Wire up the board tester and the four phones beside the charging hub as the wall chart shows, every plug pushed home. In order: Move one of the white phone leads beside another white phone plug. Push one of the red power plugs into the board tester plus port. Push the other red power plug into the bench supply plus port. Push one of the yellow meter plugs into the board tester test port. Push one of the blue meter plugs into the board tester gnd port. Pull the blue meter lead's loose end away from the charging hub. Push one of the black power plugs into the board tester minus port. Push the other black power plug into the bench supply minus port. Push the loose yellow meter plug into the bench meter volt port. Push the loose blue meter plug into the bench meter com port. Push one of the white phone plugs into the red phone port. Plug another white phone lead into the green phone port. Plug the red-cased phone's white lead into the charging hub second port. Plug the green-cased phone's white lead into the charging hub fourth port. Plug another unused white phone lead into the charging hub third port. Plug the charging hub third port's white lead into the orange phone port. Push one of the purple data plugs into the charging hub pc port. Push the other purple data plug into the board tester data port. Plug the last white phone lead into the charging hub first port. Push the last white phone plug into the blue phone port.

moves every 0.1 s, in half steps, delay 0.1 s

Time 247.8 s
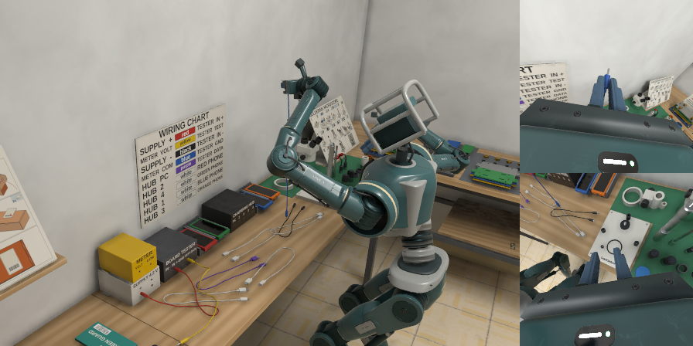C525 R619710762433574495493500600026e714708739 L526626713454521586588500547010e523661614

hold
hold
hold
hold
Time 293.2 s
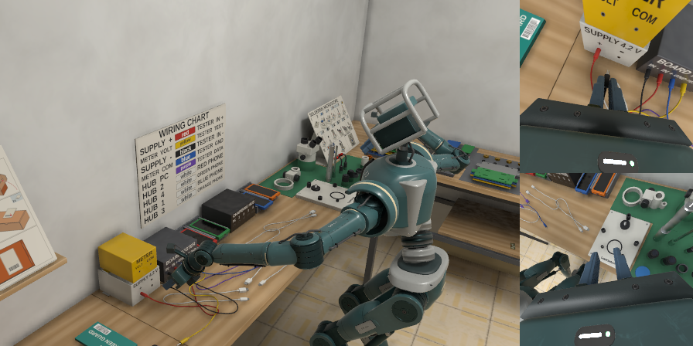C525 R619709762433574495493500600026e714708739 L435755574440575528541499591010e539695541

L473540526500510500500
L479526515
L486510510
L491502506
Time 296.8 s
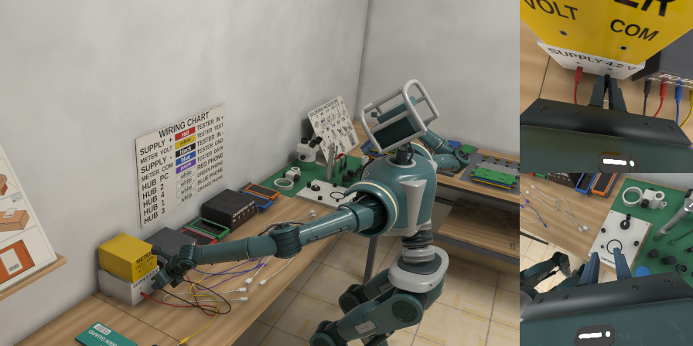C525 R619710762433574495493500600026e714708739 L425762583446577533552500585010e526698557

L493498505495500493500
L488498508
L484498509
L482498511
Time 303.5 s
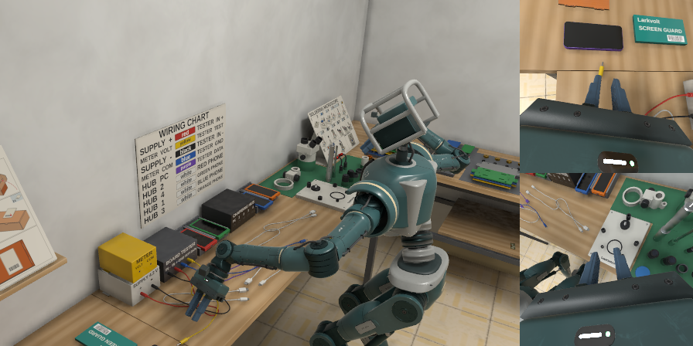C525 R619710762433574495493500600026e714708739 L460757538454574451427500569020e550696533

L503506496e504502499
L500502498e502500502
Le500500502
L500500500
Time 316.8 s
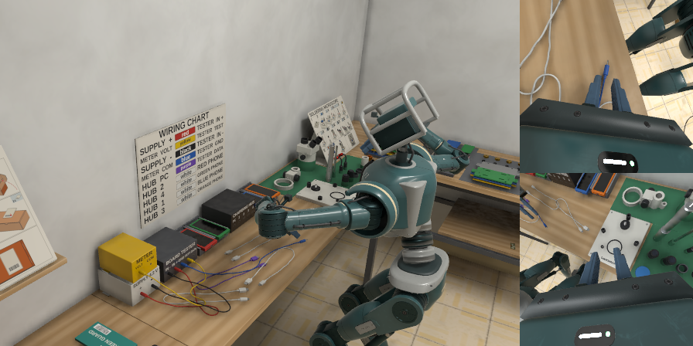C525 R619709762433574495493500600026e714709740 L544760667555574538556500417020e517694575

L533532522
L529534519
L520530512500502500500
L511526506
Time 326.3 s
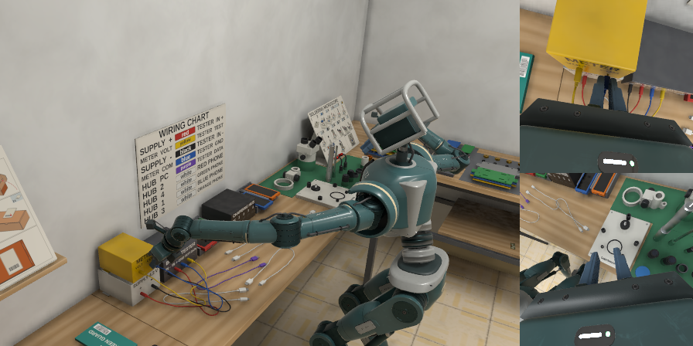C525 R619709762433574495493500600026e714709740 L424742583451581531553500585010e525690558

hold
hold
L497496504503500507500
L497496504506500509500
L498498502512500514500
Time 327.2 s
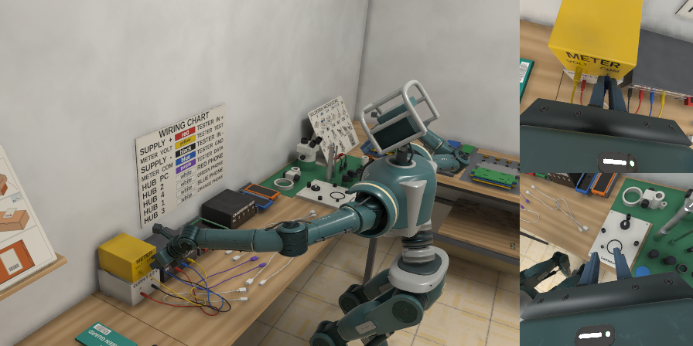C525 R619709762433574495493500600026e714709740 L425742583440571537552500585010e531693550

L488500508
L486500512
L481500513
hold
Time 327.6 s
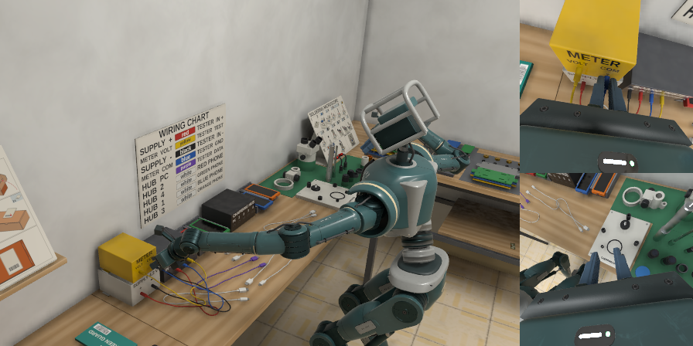C525 R619709762433574495493500600026e714709740 L425742583438568538552500585010e531694550

hold
L486502510
L488500508
L493500505
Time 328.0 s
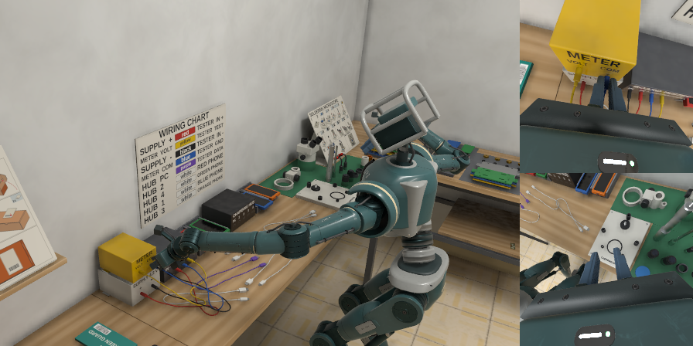C525 R619709762433574495493500600026e714709740 L424742583438569538553500585010e531693550

L495500503
hold
L495500505
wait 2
L497500504498500498500
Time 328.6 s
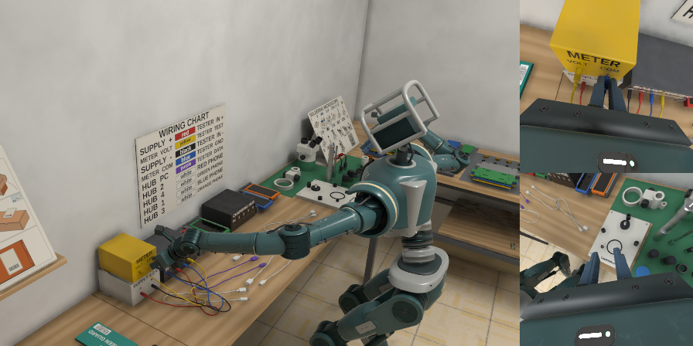C525 R619709762433574495493500600026e714709740 L424742583438568538552500585010e531694549

L498498502497500493500
L498498502494500491500
L497498504492500490500
L493498505495500493500
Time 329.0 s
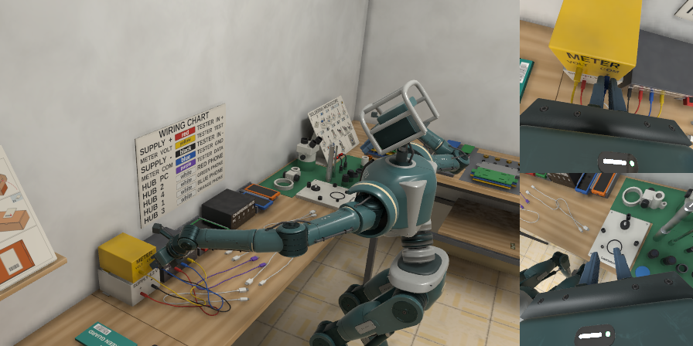C525 R619709762433574495493500600026e714709740 L425742583442573536552500585010e530693551

L488500508
L486500510
L482500511
L481500513
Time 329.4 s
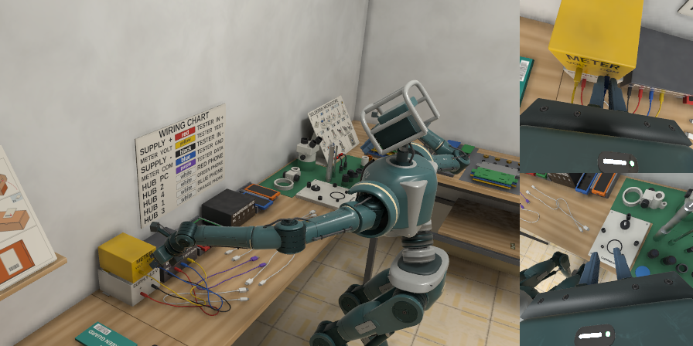C525 R619709762433574495493500600026e714709740 L424742583444575535553500585010e528692553

L482500511
L486500510
L491500506
L493500505
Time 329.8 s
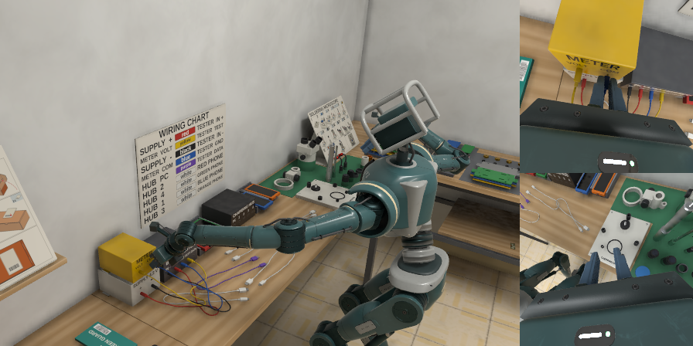C525 R619709762433574495493500600026e714709740 L424742583445576535553500585010e528692554

L497500504
hold
hold
hold
L493502507501500504500
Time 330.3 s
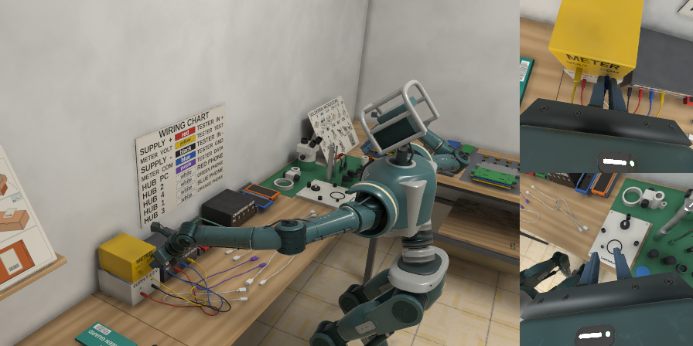C525 R619709762433574495493500600026e714709740 L424742583443575535552500585010e529692552

L488502510503500505500
L484504511505500505500
L479506513505500507500
L486504510
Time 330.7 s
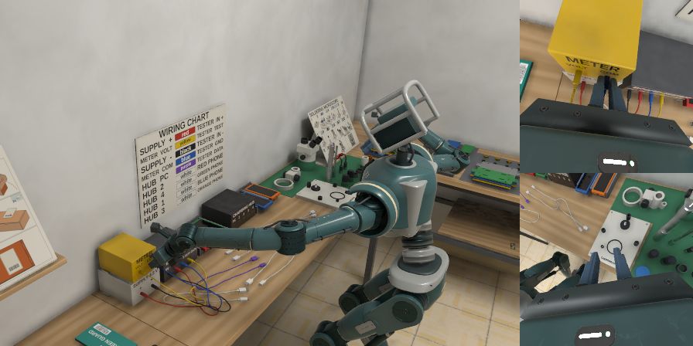C525 R619709762433574495493500600026e714709740 L423742584442572537553499585010e529693553

L486504510
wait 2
L491502506500500502500
L495502503498500500500
L500500500496500497500
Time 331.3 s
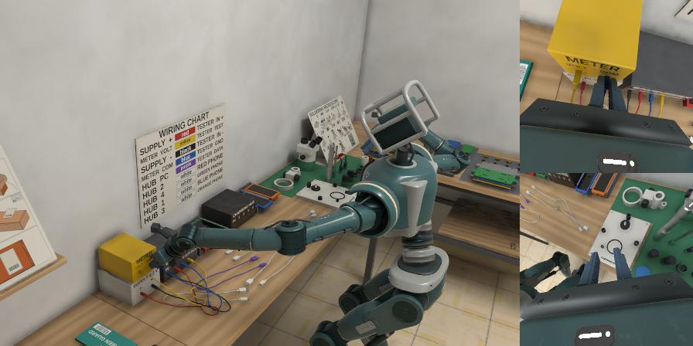C525 R619709762433574495493500600026e714709740 L423742584442573536553500585010e529693553

L502498498
L504498499498500498500
hold
hold
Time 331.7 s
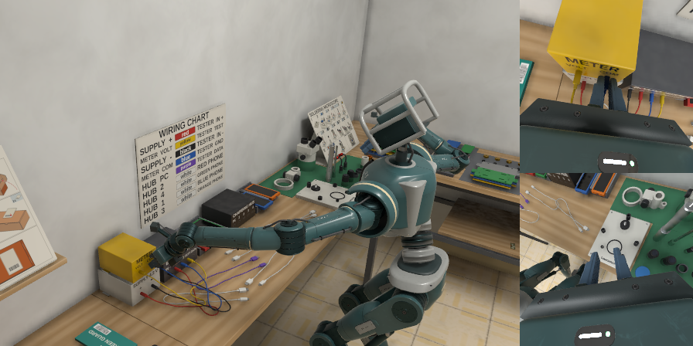C525 R618709762433574495493500600026e714709740 L424742584443574535552500585010e529692553

L504498499500500500510
hold
hold
hold
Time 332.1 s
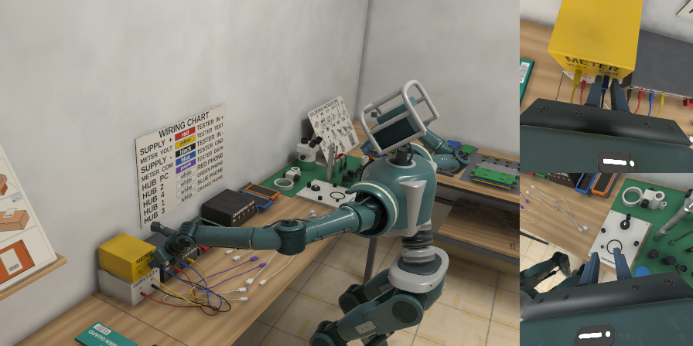C525 R619709762433574495493500600026e714709740 L424741584442574535552500585020e529692552

hold
L503490496
L509476494e506486491
L521462487
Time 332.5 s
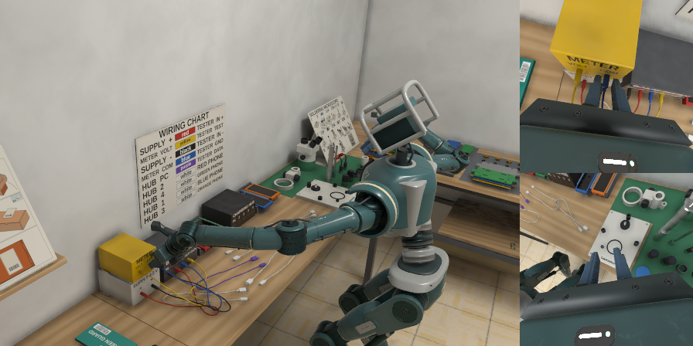C525 R619710762433574495493500600026e714709740 L425739583443574535552500585020e530691551

L530458481
L530466479
L521476485
L511486494
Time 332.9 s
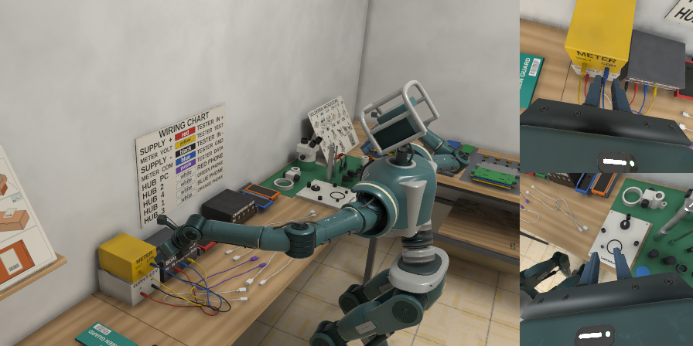C525 R619709762433574495493500600026e714709740 L431732579443574535552500585020e535690546

hold
hold
hold
L506502509500496500503
L515506521500488500500
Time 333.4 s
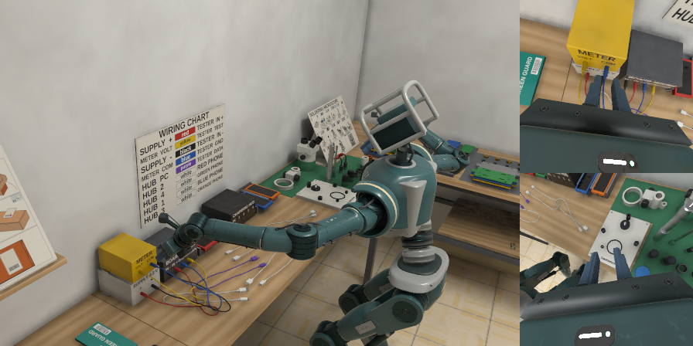C525 R619710762433574495493500600026e714709740 L431731579443574535552500585020e536690544

L529512540500476500500
L541516556500466500500
L551518568500460500500
L554520573500458500500
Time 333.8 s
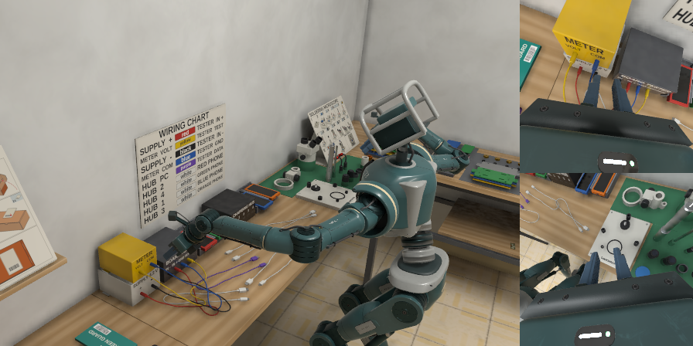C525 R619709762433574495493500600026e714709740 L437734587438574525538500593023e539691541

L557522579500454500500
L564524585500450500500e462482542
L567524589502446502500e448472566
L568522587502446502500
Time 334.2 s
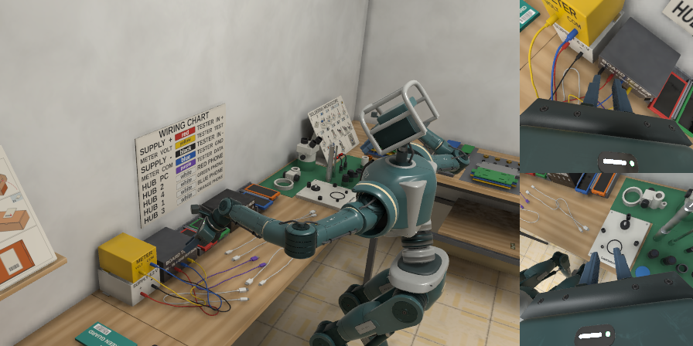C525 R619709762433574495493500600026e714709740 L450739605434575503505501600023e534689546

L570522588500446500500
L571526590500446500500
L571526590500446500500e447494635
L574530588500444500500e460498645
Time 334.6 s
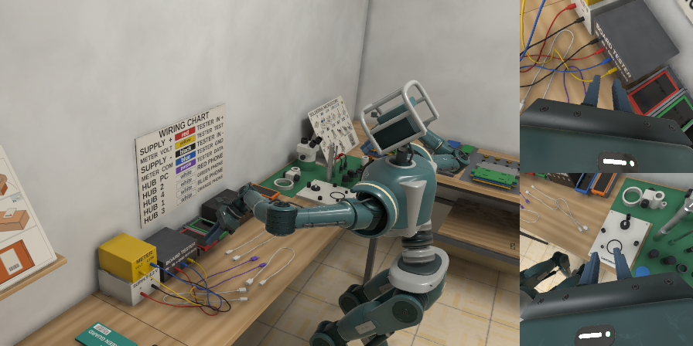C525 R619710762433574495493500600026e714709740 L465744624437574477466500594023e521685568

L569532581500450500500
L562534574500460500500
L553538566502474500500
L542542558
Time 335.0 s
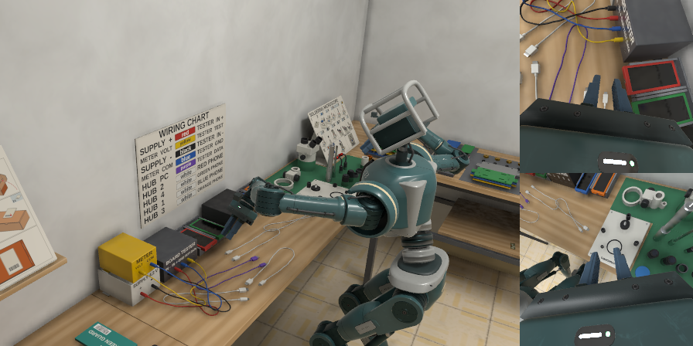C525 R619710762433574495493500600026e714709740 L479750643449574456435500576023e514687596

L531538544
L519528528
L510516514
L503508505
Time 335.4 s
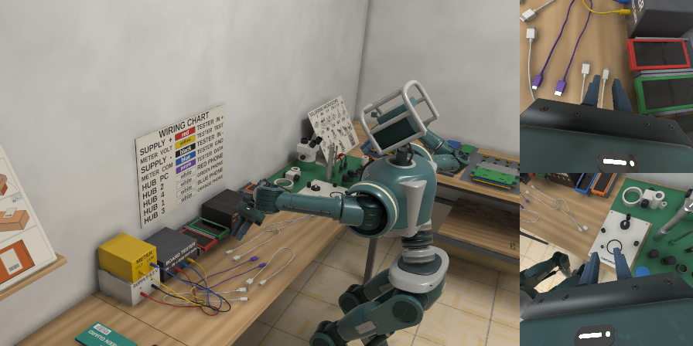C525 R619710762433574495493500600026e714709740 L486758652451574454431500573023e514692608

L502504502
hold
hold
L498500500
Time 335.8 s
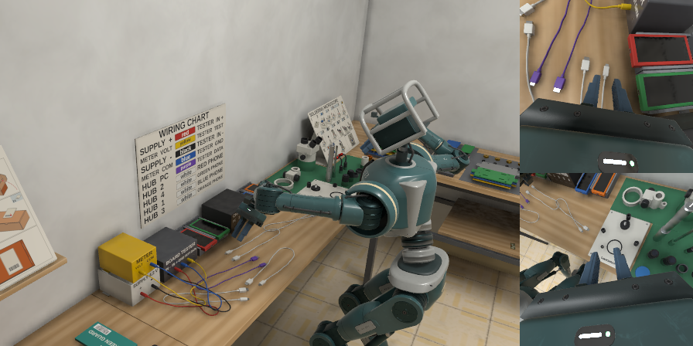C525 R619710762433574495493500600026e714709740 L487759653451574454431500573023e515693608

L493506495
L488514488500498500500
L481528480
L476536475500496500500
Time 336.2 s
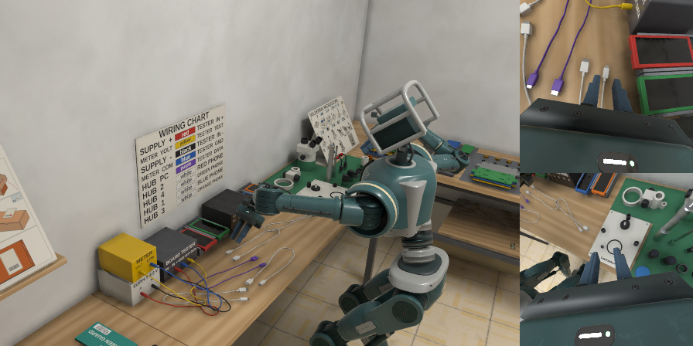C525 R619710762433574495493500600026e714709740 L485761652452574454431500572023e514694608

L479534480
L486528487
L491524492
L495520495
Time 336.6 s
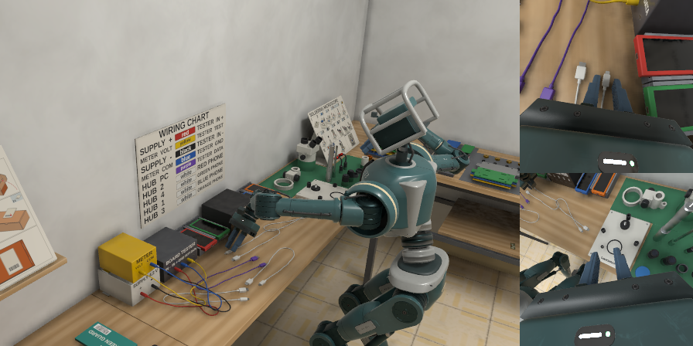C525 R619710762433574495493500600026e714709740 L481769648453574453430500571023e514697606

L498512498
hold
hold
L500506500500500498478
hold
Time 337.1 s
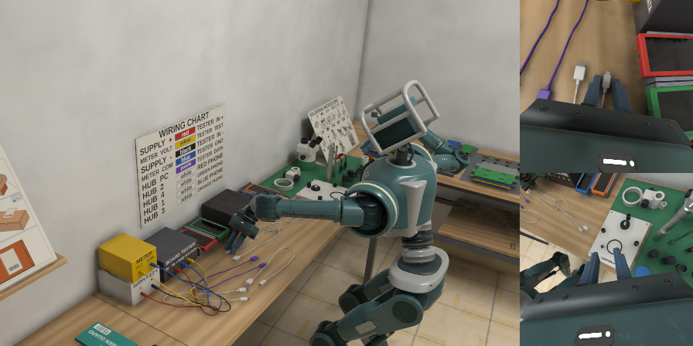C525 R619710762433574495493500600026e714709740 L481770647452574453430500571022e514698606

hold
hold
hold
hold
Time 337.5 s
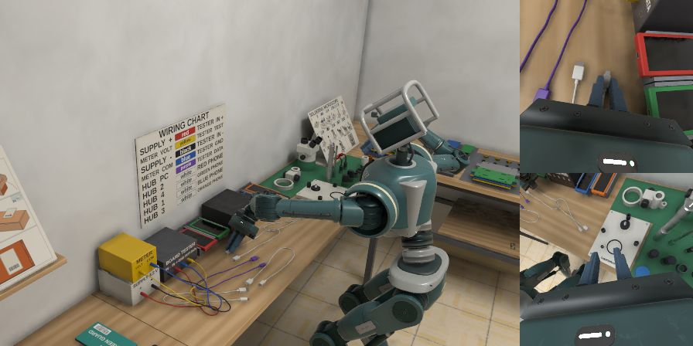C525 R619710762433574495493500600026e714709740 L480770648452574453430499571012e514698606

L506494499
L508480501
L509456506500502500500
L511444508500506500500
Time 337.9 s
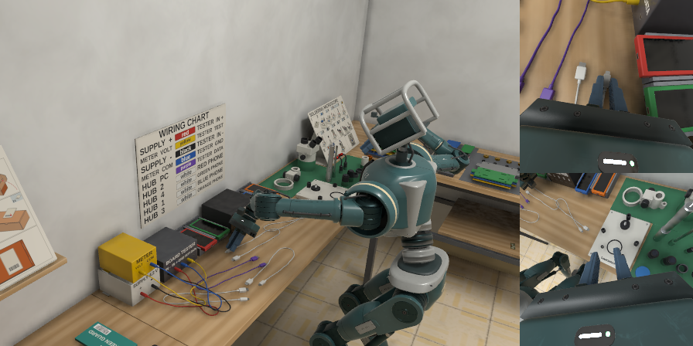C525 R619710762433574495493500600026e714709740 L481767648453575453430500571012e514697605

L502456502500526500500e499462473
L491476494498546500500
L486490487498556500500
L484496485500560500500
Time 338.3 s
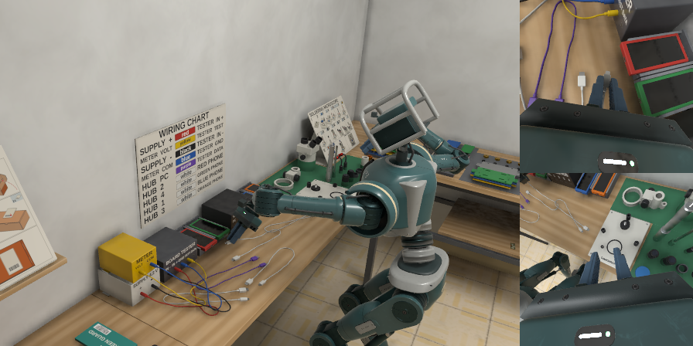C525 R619710762433574495493500600026e714709740 L481759647441574469454500589012e514689596

L484496485502560498500
L487496483500560498500
L487496483500560500500
L489498484500560500500e526496409
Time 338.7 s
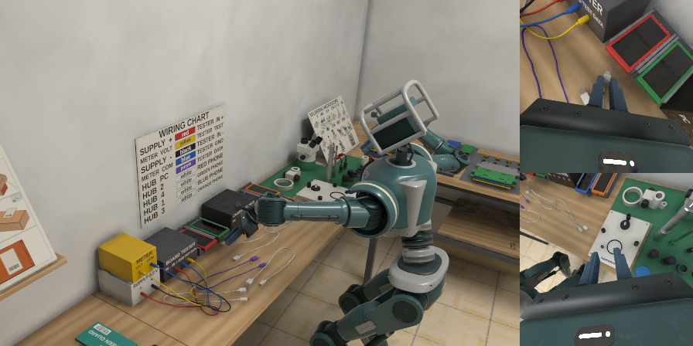C525 R619710762433574495493500600026e714709740 L478758644433574495492500600012e516688581

L490498486500560498500
L492500488500560498500e538516411
L492500490502556500500e538520424
L491504494502548500500e530516444
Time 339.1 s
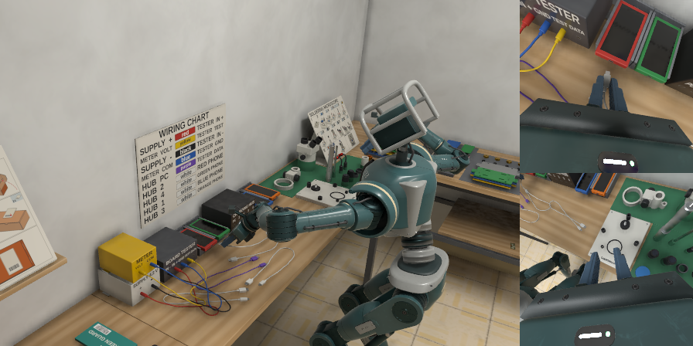C525 R619710762433574495493500600026e714709740 L476758641438575524536500593012e523689562

L484516501500530500500e512516478
L477532504
L478524508
L484510507
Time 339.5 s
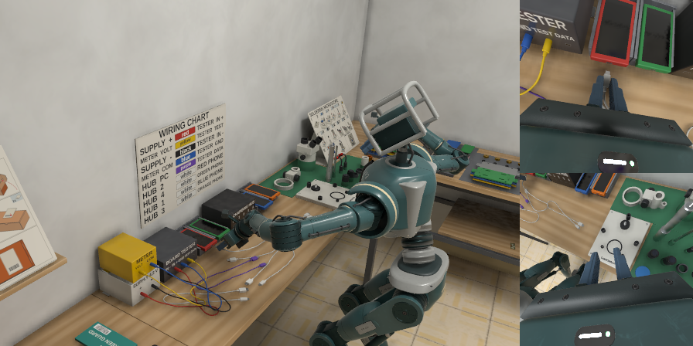C525 R619709762433574495493500600026e714709740 L471762642443574535552500585012e526693557

L491504504
L495502503
L498500502
hold
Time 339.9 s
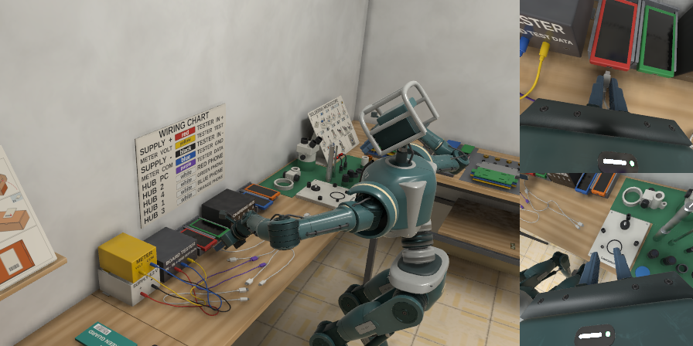C525 R619709762433574495493500600026e714709740 L470763643443574535552500585012e525693559

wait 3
L495500505
L492502509
L490502508
L491500506
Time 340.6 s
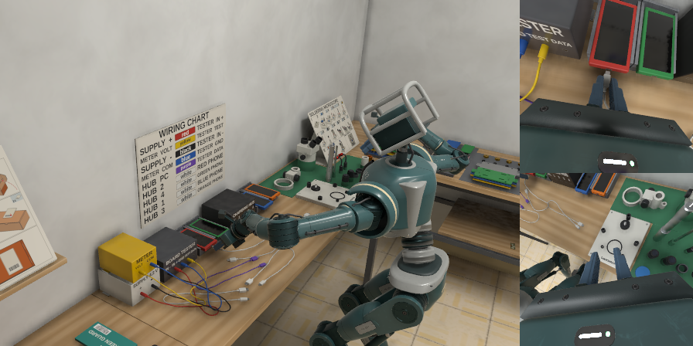C525 R619710762433574495493500600026e714709740 L469763643443574535552500585012e524693560

L489500506
L488500508
L488500508
L491500506
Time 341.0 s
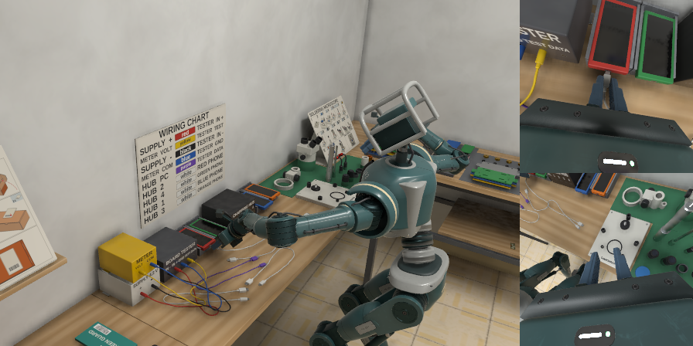C525 R619710762433574495493500600026e714709740 L467763645443574535552500585012e523693562

L491500504
L489500506
L489500506
L491500506
